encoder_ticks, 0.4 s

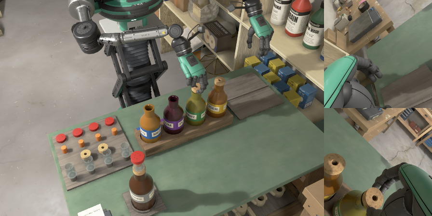R joints 83 16 -77 81 51 -76 54, 582 36 228, 0 1 -100, 98 18 0, 31, tips 15 24 124, 23 71 126, 6 69 125, -10 43 56, -22 42 51. L joints 96 76 -88 107 -110 65 -140, 521 342 257, 0 -1 -100, -100 -7 0, 53, tips 15 -13 124, 24 -80 126, 7 -81 125, -10 -40 66, -22 -40 59. Torso joints 341. Base. Camera 1367 -437 1043, -65 27 -71, 41 91 -3
2995,2233,1177,2967,2624,1183,2658,31,15,24,124,23,71,126,6,69,125,-10,43,56,-22,42,51,3142,2910,1044,3268,800,2787,452,53,15,-13,124,24,-80,126,7,-81,125,-10,-40,66,-22,-40,59,341,0,0,2048

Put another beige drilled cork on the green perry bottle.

2984,2234,1172,2965,2615,1194,2660,16,16,35,122,23,64,124,6,64,124,-10,43,56,-21,41,51,3142,2909,1044,3266,800,2787,451,53,15,-13,124,24,-81,126,7,-81,125,-10,-40,66,-22,-40,59,341,0,0,2048
